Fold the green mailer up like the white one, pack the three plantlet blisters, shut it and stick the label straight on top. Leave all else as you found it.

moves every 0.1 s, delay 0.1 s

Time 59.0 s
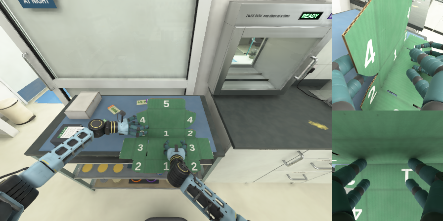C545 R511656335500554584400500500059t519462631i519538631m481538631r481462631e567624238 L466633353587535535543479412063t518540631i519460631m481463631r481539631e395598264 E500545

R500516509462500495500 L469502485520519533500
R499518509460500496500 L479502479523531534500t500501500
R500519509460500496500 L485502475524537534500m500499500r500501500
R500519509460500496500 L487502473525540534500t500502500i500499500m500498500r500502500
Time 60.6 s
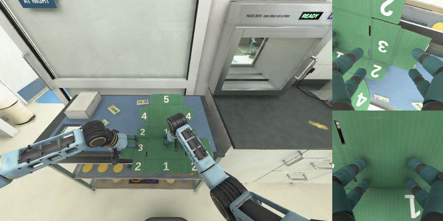C545 R511658340501599513400501500059t519462631i519538631m481538631r481462631e549615268 L455638322520593531403524491071t518544631i519457631m481457631r481543631e382580260 E500545

L527509473523543530500
L528509475522543531500t500501500
L531510479522542531500t500501500
L532511479520542533500t500501500i500499500m500499500r500501500
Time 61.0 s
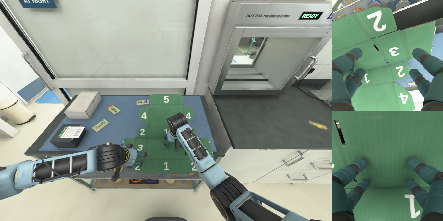C545 R511658340500599513400500500059t519462631i519538631m481538631r481462631e549615268 L463641313508588548409487539073t518544631i519455631m481455631r481545631e386585264 E500545

Rt500499500 L533512476518540535500t500501500
L533513473517539538500
L535513474516538539500e549523529
L533520479516535536500e549520526
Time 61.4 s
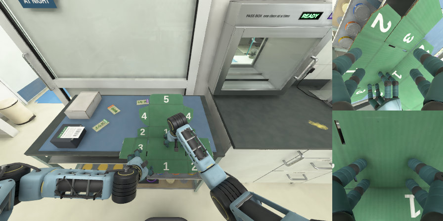C545 R511658340500599513400500500059t519462631i519538631m481538631r481462631e549615268 L474645306502578563447447566075t518546631i519455631m481455631r481545631e397594271 E500545

L527531485515528530500
Ri500515501 L519534490512520521500
Ri500515501 L510525495
hold
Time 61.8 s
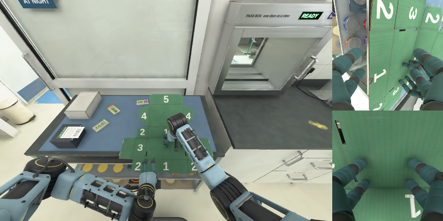C545 R511658340500599513400500499060t519462631i519538631m481538631r481462631e548615268 L483652300499566575494425566075t518546631i519454631m481455631r481545631e411600278 E500545

hold
hold
hold
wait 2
L498501502
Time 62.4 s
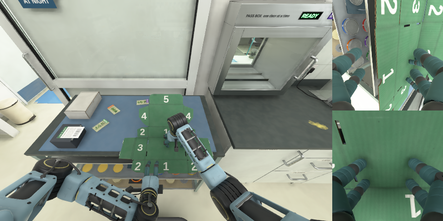C545 R511658340500599513400500499060t519462631i519538631m481538631r481462631e549615268 L484655299499564577499423564075t518546631i519454631m481455631r481545631e413601278 E500545

L497502503
L497502504
hold
Ri500514500
hold
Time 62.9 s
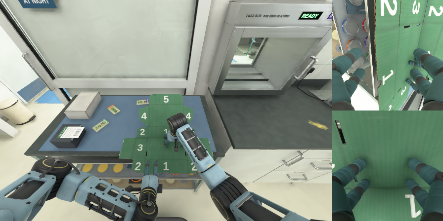C545 R511658340500599513400500499060t519462631i519538631m481538631r481462631e549615268 L484656300499564577499423564075t518546631i519454631m481455631r481545631e413601278 E500545

L499501501
hold
L499501503
L499502515
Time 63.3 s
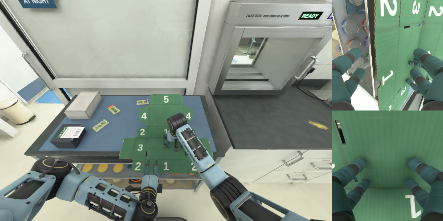C545 R511658340501599513400501500060t519462631i519539631m481538631r481462631e549615268 L484656300499564577499423564075t518546631i519454631m481455631r481545631e413601278 E500545

L498501527499500501500
L498495534498500500500
Ri500513502 L498488534495500500500
L498482530486500500500
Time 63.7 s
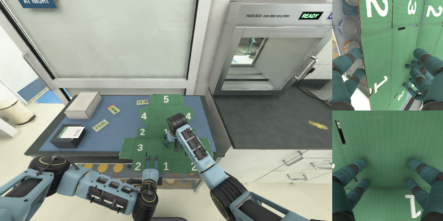C545 R511658340501599513400501500060t519462631i519539631m481538631r481462631e548615268 L483655307499565576500424565075t518546631i519454631m481454631r481545631e412599279 E500545

L499478528476500500500
Rt500501500 L499480529466500500500i500503501
L499485532459500500500i500506501m500506501
R500514498500499495500 L499492534455500500500i500508501m500508501
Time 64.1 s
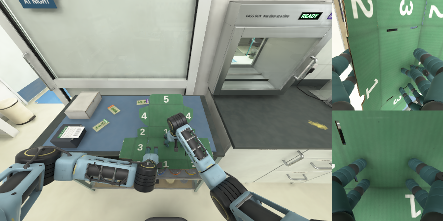C545 R511658341500599514400500500060t519462631i519539631m481538631r481462631e548615269 L483650315498583556500444583081t518546631i519448630m481448630r481545631e409592283 E500545

L500497535453500499500i500509501m500509501
L500504533452500499500i500510501m500510501
Ri500512501 L501510529453500498500i500510502m500511502
L501519520461500498500i500509501
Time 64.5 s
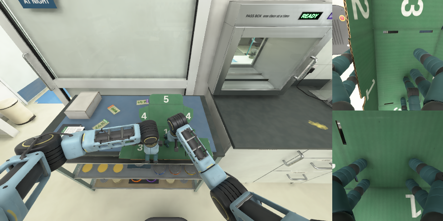C545 R511658340500599513400500500060t519462631i519539631m481538631r481462631e549615268 L483650323498600508500492600077t518546631i519452630m481452630r481545631e412586289 E500545

L501525512471499498500i500508501m500508501
Rt500499500 L500527505483500499500i500506501
Ri500511501 L499525501i500504501m500504500
L499517500497500500500
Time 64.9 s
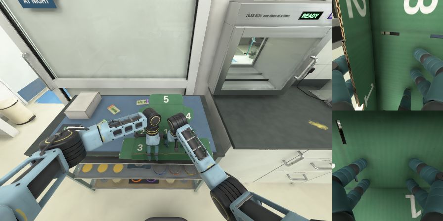C545 R511658340500599513400500499060t519462631i519539631m481538631r481462631e549615268 L483656326500597476499524597072t518545631i519457632m481457632r481545631e424587293 E500545

Li500502500m500502500
Lt500502501r500502501
Li500501500m500502500r500503501
Ri500511501 Lt500503501m500501500
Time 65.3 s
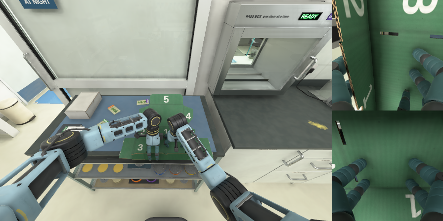C545 R511658341500599514400500500061t519462631i519539631m481538631r481462631e549615269 L483657327500598479499521598072t518544630i519456632m481456631r481544630e425588294 E500545

Li500501500r500504501
Ri500510502 Lt500504501i500501500m500501500
Li500501500r500505501
R499512499 Li500501500m500501500
R500505499 Lt500505501i500501500r500506501
R503497498499498498500t500502500i500501500m500497500r500503500 Li500500499
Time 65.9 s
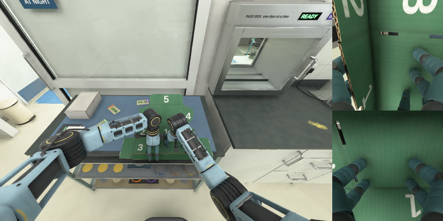C544 R511658341500599514400500500060t519462631i519538632m481538631r481462631e549615269 L483657327500598480499520598073t518544631i519455631m481455631r481544631e425588294 E500545

R511490496498496505500t500506500i500492499m500491499r500509499 Lm500501500r500507501
R520483495497495513500t500512498i500480496m500482497r500518497 Lt500506501
R527479494496494519500t500520496i500467491m500470492r500530492 Lt500507500r500508500
R530478494496494521500t500502501i500498500m500500501r500500501 Lr500509500
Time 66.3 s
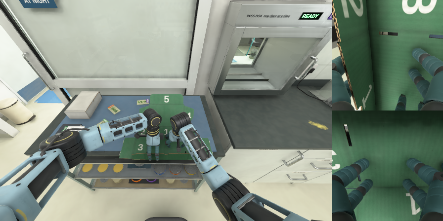C545 R514655339495599512400495498048t519468631i519532631m481530630r481470630e552617267 L484656327500598480499520598073t518544631i519454631m481454631r481543631e425588293 E500545

R530478495495494522500t500496502i500507502 Lt500507500i500500501r500509500
R530479494495494522500t500496502i500509503m500510503r500490503 Lt500507500r500509500
R531483493495493523500 Lt500507500m500501501r500509500
R534488489495493522500t500505500i500496500m500497500r500503500e528502492 Lt500508500r500510500
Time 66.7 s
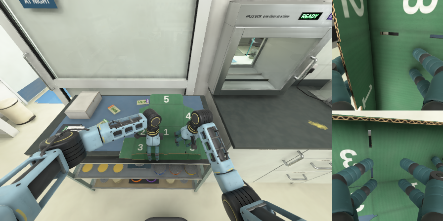C545 R522648337471595506405471492038t519472631i519527631m481526631r481474631e558619264 L484657327500598480499520598075t518545631i519454631m481454631r481544631e425588293 E500545

R538495484494492521500t500502500i500497500e539501490
R542501480493491519500t500508498i500487497m500487497r500513497e548499487
R545506477493490519500t500505500i500496500m500496500r500504500e551496486 Lm500502500r500510500
R544508476493490519500i500497501m500497501r500503501e551492485 Lt501508499r500510499
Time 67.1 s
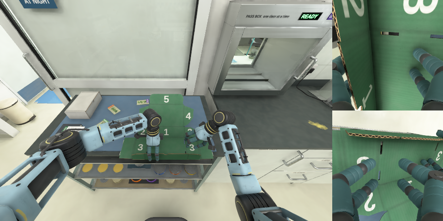C545 R533644331449586497415449487029t519476631i519522630m481522630r481478630e569619261 L484656327500598480499520598075t518545632i519453631m481453632r481545631e425588293 E500545

R541510476493490518500t500503501i500499502m500499502r500501502e548489485 Li500502500r500511499
R529515479494492516500t500504500i500497501m500497501r500503501e542489487
R503527483t500505500i500496500m500496500r500505500e527493488
R482533495497497505500t500505500i500495500m500495500r500505500e507498497 Lt500508500
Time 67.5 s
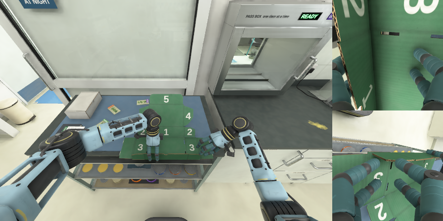C545 R546647323434574485428433482019t519482631i519518631m481518631r481482631e584617256 L483657327500598480499520598075t519546631i519454631m481454631r481545631e424588293 E500545

R475527516t500503500m500497500r500503500
R476516536t500507498i500488496m500488496r500512496 L498514501
R476507547t500502500i500498500m500498500r500502500 Lm500502500
R470503545t500503499i500496498m500496498r500504498 Li500501500m500502500
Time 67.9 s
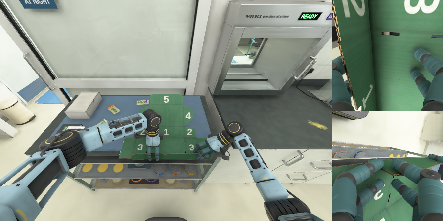C544 R541655324431570482432429482008t519488631i519512631m481512630r481488631e585616259 L483657327500598480499520598076t519546631i519454631m481454631r481546631e424588294 E500545

R460502533t500498501i500503502m500503502r500496502 Lm500501499
R453501517i500504502r500497501 Lr500511499
R452501499
R458501486i500504502
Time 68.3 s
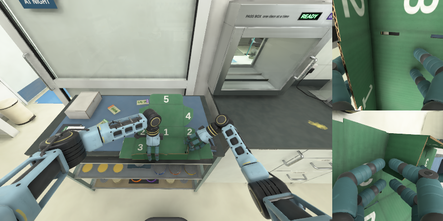C545 R530655335432570481432429482005t519488631i519510630m481511631r481489631e577613270 L483657327500598480499520598075t519546631i519454631m481454631r481545631e424588293 E500545

R469502480i500504501 Li500500499
R480501482i500504501
R489501489i500504501 Lr500512500
R501502501 Lt500509499i500501500
